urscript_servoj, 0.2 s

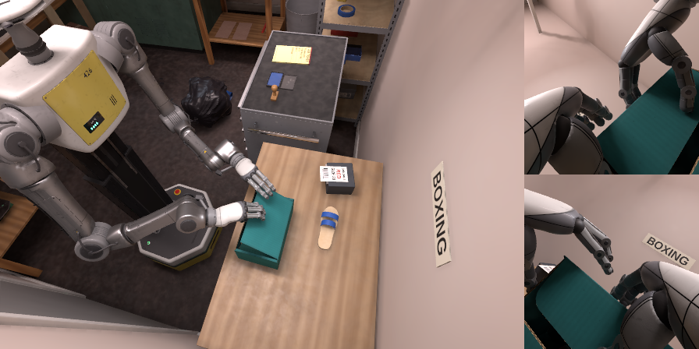R joints 16 21 -34 102 3 -31 25, 675 -87 172, 52 28 -81, 71 38 59, 54, tips 13 17 134, 25 88 135, 6 86 135, -11 87 131. L joints 10 3 -27 91 -8 -7 2, 682 9 180, 78 -28 -56, -42 43 -80, 104, tips 9 10 133, 25 -112 134, 7 -113 136, -11 -113 132. Torso joints 926. Base. Camera 882 -419 1083, -22 47 -85, 94 33 -6
servoj([0.2744, 0.3746, -0.5907, 1.7741, 0.0446, -0.5389, 0.4377]) # right
rq_move(122) # right
set_thumb([0.013, 0.017, 0.134]) # right
set_index([0.025, 0.088, 0.135]) # right
set_middle([0.006, 0.086, 0.135]) # right
set_ring([-0.011, 0.087, 0.131]) # right
servoj([0.1771, 0.0439, -0.4781, 1.5851, -0.1315, -0.1138, 0.0330]) # left
rq_move(0) # left
set_thumb([0.009, 0.010, 0.133]) # left
set_index([0.025, -0.112, 0.134]) # left
set_middle([0.007, -0.113, 0.136]) # left
set_ring([-0.011, -0.113, 0.132]) # left
set_torso([0.926])
set_base([0.000, 0.000, 0.0000])

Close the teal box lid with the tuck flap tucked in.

servoj([0.2015, 0.3200, -0.5505, 1.7181, -0.0227, -0.3689, 0.4062]) # right
rq_move(117) # right
set_thumb([0.012, 0.013, 0.134]) # right
set_index([0.025, 0.084, 0.135]) # right
servoj([0.1788, 0.0436, -0.4775, 1.5822, -0.1309, -0.1133, 0.0330]) # left
set_thumb([0.009, 0.009, 0.134]) # left
set_index([0.025, -0.113, 0.134]) # left
set_base([0.000, 0.000, 0.0002])
